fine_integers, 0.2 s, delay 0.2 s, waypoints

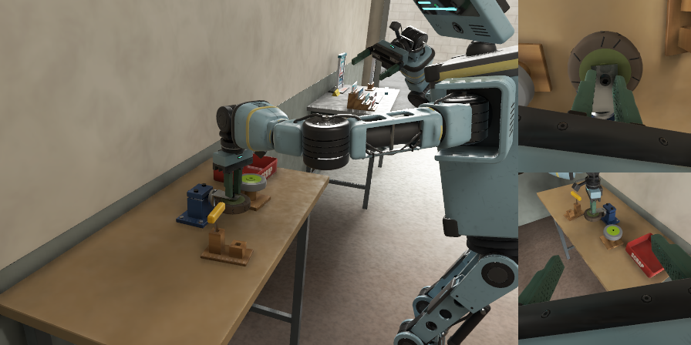R 385 -55 416, 37 83 -41, 92 -27 28, 110. L 543 443 112, 0 0 -100, 7 100 0, 22. Base. Camera -107 1252 593, 53 -76 -38, -81 -58 3
38459,-5484,41563,-17315,-15512,-13671,11000,54343,44277,11211,1163,31349,40,2209,0,0,0

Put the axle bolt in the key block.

38445,-5479,41576,-17340,-15523,-13660,11000,54368,44310,11179,-3540,31162,9,9,-7,-7,0
